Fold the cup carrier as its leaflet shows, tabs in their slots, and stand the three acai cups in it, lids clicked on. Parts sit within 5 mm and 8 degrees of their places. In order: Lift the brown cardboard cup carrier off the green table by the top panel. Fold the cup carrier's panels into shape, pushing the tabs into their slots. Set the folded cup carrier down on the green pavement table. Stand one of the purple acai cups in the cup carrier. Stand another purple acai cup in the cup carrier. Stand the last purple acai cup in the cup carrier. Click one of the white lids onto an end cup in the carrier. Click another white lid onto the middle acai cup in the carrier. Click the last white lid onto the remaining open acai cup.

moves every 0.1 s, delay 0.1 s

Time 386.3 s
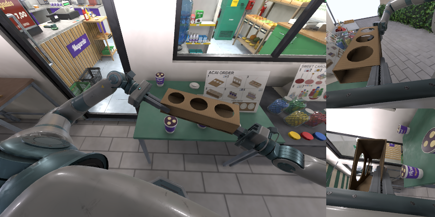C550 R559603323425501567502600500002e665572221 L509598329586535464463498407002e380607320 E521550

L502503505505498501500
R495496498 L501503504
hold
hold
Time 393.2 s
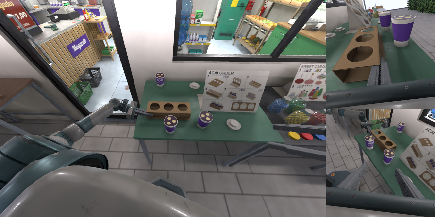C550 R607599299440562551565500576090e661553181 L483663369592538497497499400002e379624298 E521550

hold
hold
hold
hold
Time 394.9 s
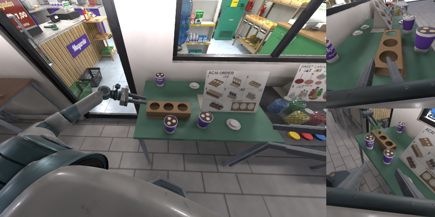C550 R607599299440562551565501576090e662553181 L471643391587544520523500403051e369609304 E521550

L517482552499479505540e516492531
L518483554499478505518e523497533
L519484558498478505500e533504535
L519484560498478504500
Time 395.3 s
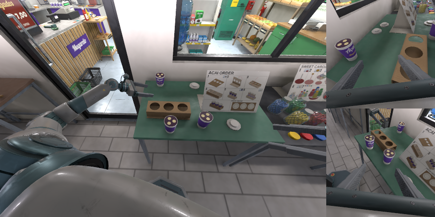C550 R607599299440562551565500576090e662553181 L477636410577550540546500411108e375606315 E521550

L519484561497478504500
L519485561497477505500
L519484561497477505500
L518487557496478504500
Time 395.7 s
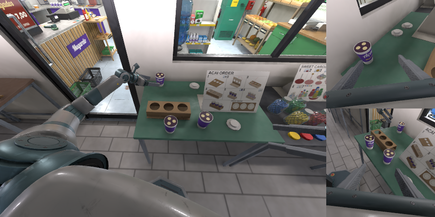C550 R607599299440562551565500576090e661553181 L484631432562555556568499427108e390609328 E521550

L516490553496478504500
L514500547496479504500
L512511542497481503500
L509520532497484502500
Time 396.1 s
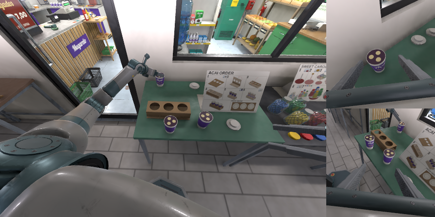C550 R607599299440562551565500576090e661553180 L490628452543561567585499447108e411609341 E521550

L506523522498487502500
L503518512499491502500
hold
hold
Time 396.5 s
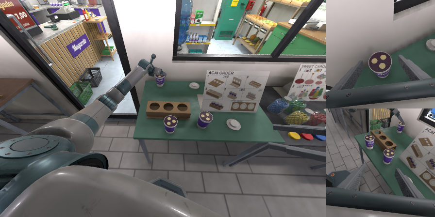C550 R607599299440562551565501576090e661553180 L493635461530564571592500461108e425609345 E521550

L499500499500500500500
hold
hold
hold
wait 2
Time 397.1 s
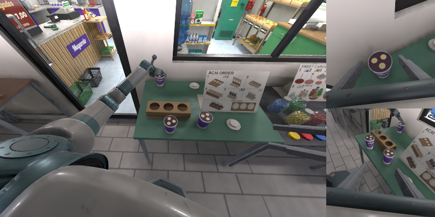C550 R607599299440562551565500576090e661553180 L493636462529564571593500462108e426610345 E521550

L498499500
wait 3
L499509504
L499518508499499499500
L501526511
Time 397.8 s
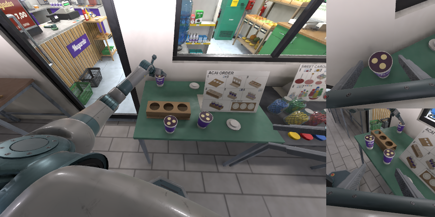C550 R607599299440562551565500576090e661553180 L493637462529564571593500462108e426610345 E521550

L503526513
L504524512
L504519510
L501512505
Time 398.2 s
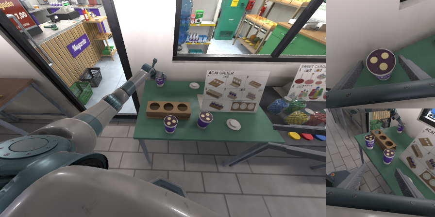C550 R607599299440562551565501576090e661553180 L494646467529565571593499463108e432610346 E521550

hold
hold
L499499499500500500470
hold
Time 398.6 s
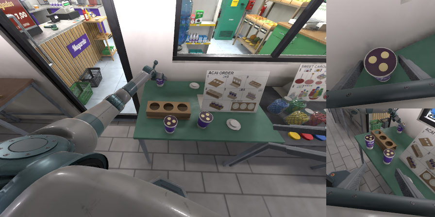C550 R607599299440562551565500576090e661553180 L495650469529564571593499463108e434610346 E521550

hold
hold
hold
L499499499500500500493
L499499499500500500504
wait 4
R487502504500500500518 L499484498500503500500
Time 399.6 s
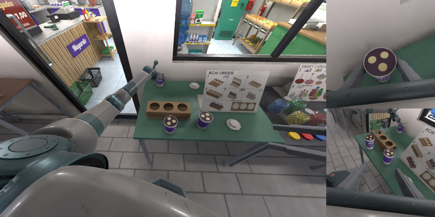C550 R607599299440562551565500576090e661553180 L495650469528564571593500463082e434610346 E521550

R474506510 L499470495500505500500
R460511516 L498460482501508499500
R452513520 L497463465501509499500
R446514521500500499500 L495470449500511500500
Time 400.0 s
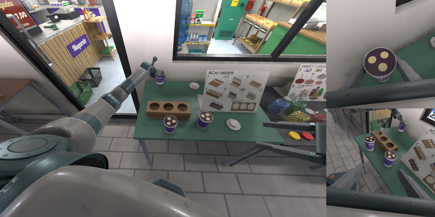C550 R597602303440562551565501576108e663552186 L494641465533565569590500457082e429608346 E521550

R445514522 L494476440500511500500
R445515523500501499500e507498567 L494480435500512500500
R445515524e504498572 L494483433500512499500
R444515523e500501576 L494485432500512499500
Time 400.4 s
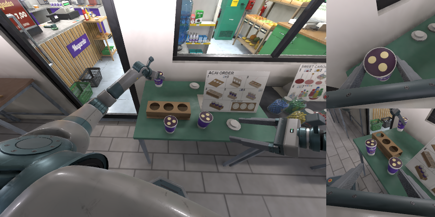C550 R578608312441563551566500575108e666552206 L493633444541564564584500446082e412611340 E521550

R444515522 L494488432500511499500
R444515522 L494491432500511500500
R444515522 L495494431500511500500
R445515523500501499500 L494496431500512500500
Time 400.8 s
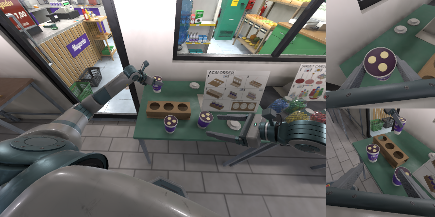C550 R558613320441563551566500575108e665554233 L491629420550564558576500435082e396611330 E521550

R445516523e474533572 L494498431500511500500
R445516522e468534568 L495499436500511499500
R445517521e464534563 L495500443500509499500
R446518521e460535558 L496500456500507500500
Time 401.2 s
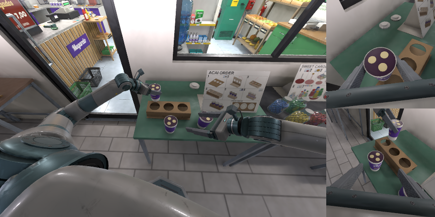C550 R538620328442564551566500575108e656566259 L489629396557564551567500426082e382609320 E521550

R449521521e458534552 L498499468499505500500
R456526519e460534541 L500498482
R466529517500501499500
R478528512
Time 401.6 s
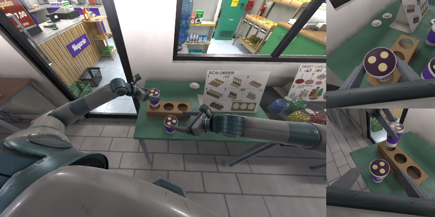C550 R520628336442564551566500575108e642578278 L489630386560565547563499422082e376606315 E521550

R487522508
R494514503
hold
hold
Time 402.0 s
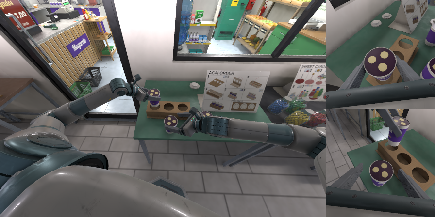C550 R515636339443565551567500575108e635587283 L489629386560565547562499422082e376606315 E521550

R501499499
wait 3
L501498498501500500500
R501499498 L502497497
hold
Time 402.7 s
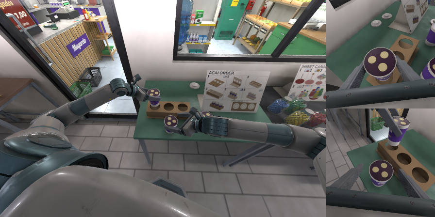C550 R515636339443564551567500575108e635587282 L489629386560564547562499422082e376606315 E521550

hold
R501499499
L500498499
hold
L500504498
L499514498
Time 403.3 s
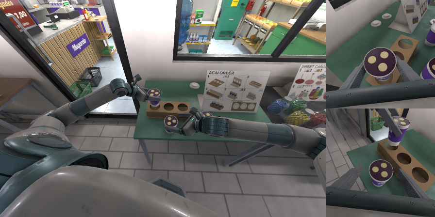C550 R515636339443564551567500575108e635587282 L489629386560564548562500422082e376606315 E521550

L499525497
L499530497
L500529498
L500527498
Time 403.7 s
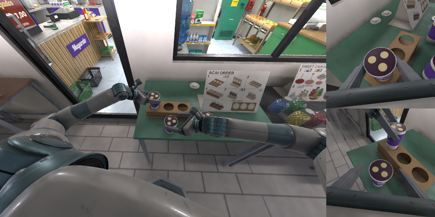C550 R515636339443565551567500575108e635587282 L489637385560564548562500422082e376609312 E521550

L501523498
L501519498
L500513498
hold
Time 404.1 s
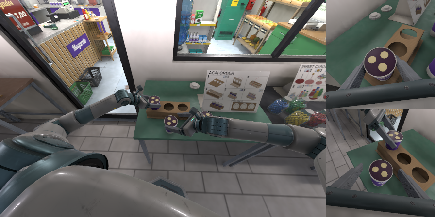C550 R515636339443565551567500575108e635587282 L489647385560564548562500422082e377613309 E521550

hold
hold
L500500499500500500515
R500501499 L499497498
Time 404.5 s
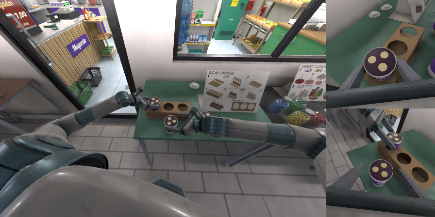C550 R515636340443564551567500575108e635587283 L489648386560564548562500422082e377614308 E521550

R497508503 L495486494
R495517507500500501500e493510502 L489473490
R492524509e490514503 L483460485
R490525509 L478452483
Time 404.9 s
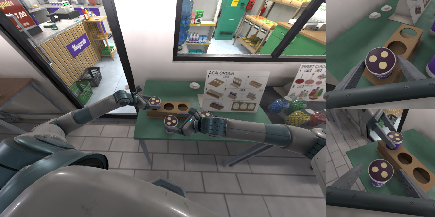C550 R514639341443564551567500575108e634589283 L487644384560564548562500422097e374611308 E521550

R490523508 L471450486e466447499
R492520506500500500470 L464454492
R495512503 L459465501
L458477508
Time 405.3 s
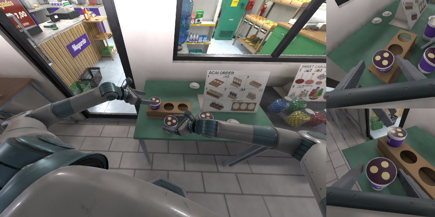C550 R511648344442564551567501575090e630595284 L477628380560564548563500422097e362594307 E521550

L465486511
L474491510
R500504499500500499492 L485495506
hold
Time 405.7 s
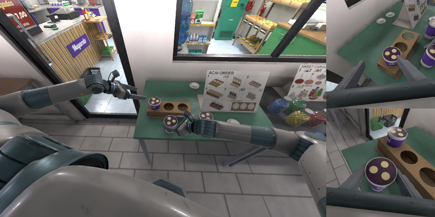C550 R510648345442563551566500575083e629596284 L464621383560564548562499422097e353573303 E521550

hold
hold
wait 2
R500491500
R500477502e501481510
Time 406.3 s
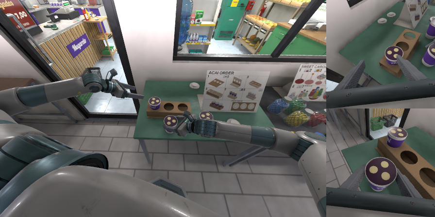C550 R510648345442563551566500575083e629596284 L462621384560564548562500422097e352570303 E521550

R499463512500500500500e500470516
R500458522e499462520
R500461535e494460523
R499465546e490459525
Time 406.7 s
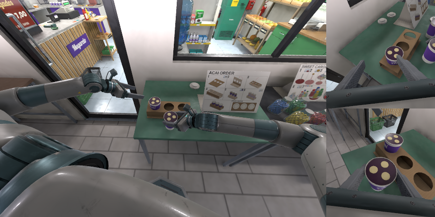C550 R510639349443564551567500575083e629587288 L462621384560564548562499422097e353569302 E521550

R499472554e484462526
R499480556e481466525
R500488553
R500494548
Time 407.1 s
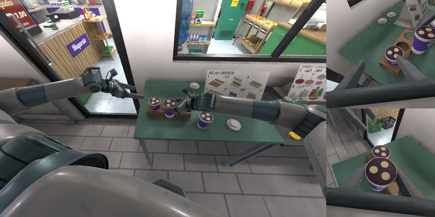C550 R509629367442564550566501575083e624573297 L462621384560564548562500422097e353570302 E521550

R500498538
R501499527
R501499514
R501498505
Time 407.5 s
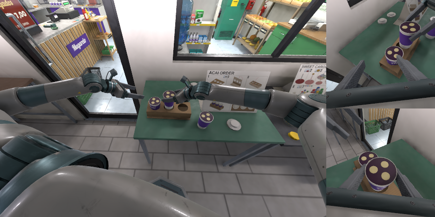C550 R509628382442564551566501575083e618568303 L462621384560564548562499422097e353569302 E521550

hold
hold
hold
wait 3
R500498497
